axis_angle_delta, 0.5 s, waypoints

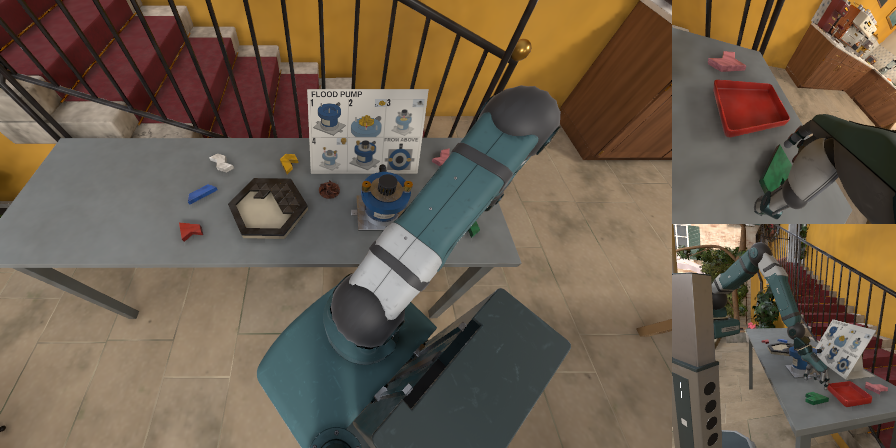R 115 -558 69, 13 10 -99, -12 -99 -12, 54, tips 15 -1 124, 15 94 125, 6 43 75. Base. Head -41 57. Camera -8 127 853, 40 -36 -84, -66 -75 0

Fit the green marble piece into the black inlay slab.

position: -2.0 -3.0 -0.3; rotation: 0.49 0.46 0.74 13.6; gripper: 5.3; thumb: 0.1 0.0 0.0; index: 0.0 0.0 0.0; middle: 0.0 0.0 0.0
base: 0.0 0.0 0.1
head: 0.2 0.0
